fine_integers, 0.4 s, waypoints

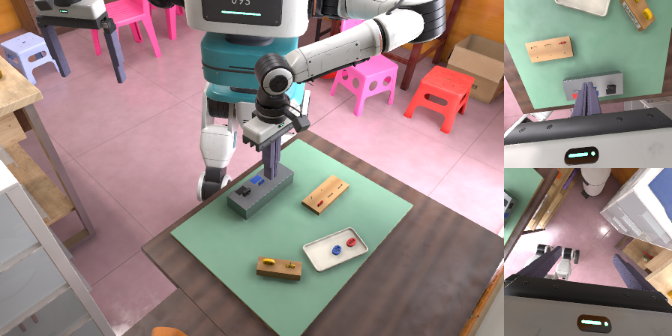R 390 -297 270, 0 0 -100, 0 -100 0, 128. L 456 131 95, 0 1 -100, 84 -55 -1, 1. Base. Camera 1078 211 728, -70 -14 -70, -19 98 0
39027,-29691,26952,31405,-21,9,12800,45637,13111,9470,-27560,-14875,-38,134,0,0,0

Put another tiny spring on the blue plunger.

39017,-29657,26979,31414,-21,9,12800,46238,11782,8475,-27633,-14909,-63,321,-2,-1,0
